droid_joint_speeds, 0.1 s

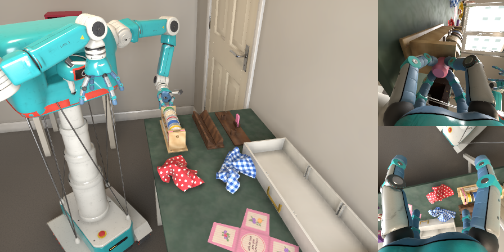R joints 93 24 -56 101 97 -106 6, 354 -3 335, 0 0 -100, 0 100 0, 126, tips 0 -73 123, 72 0 123, 0 72 123, -72 0 123. L joints -17 92 -67 117 65 56 -156, 209 400 73, 82 -49 -28, 53 49 69, 20, tips 0 17 121, 16 0 121, 0 -16 121, -17 0 121. Torso joints 479. Base. Camera 1126 -378 739, -59 60 -54, 70 71 2

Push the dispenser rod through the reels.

[0.00, 0.00, 0.00, 0.00, 0.00, 0.00, 0.00, 0.00, 0.000, 0.000, 0.000, 0.000, 0.000, 0.000, 0.000, 0.000, 0.000, 0.000, 0.000, 0.000, 0.00, 0.00, 0.00, 0.00, 0.00, 0.00, 0.00, 0.85, 0.000, 0.052, 0.016, 0.071, 0.000, 0.026, 0.000, -0.071, 0.026, -0.066, 0.000, 0.026, 0.000, 0.000, 0.000, 0.00]
